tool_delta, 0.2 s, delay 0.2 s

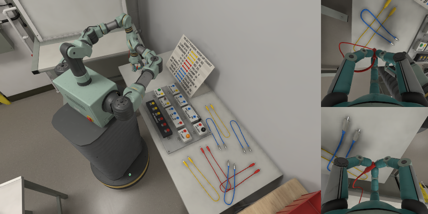R -191 975 1049, -1 100 1, -98 0 -18, 9, tips 0 -16 132, 9 6 131, -9 6 131. L -193 896 1198, 27 94 -20, 89 -33 -33, 6, tips 0 11 145, 10 -6 145, -9 -5 144. Base. Camera 1044, 0 82 57, 100 0 0

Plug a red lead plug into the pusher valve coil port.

R525504451496494493491t500508495i500495498m499495499 L466501450508505430516t501477485i469516474m526518476 B500500500
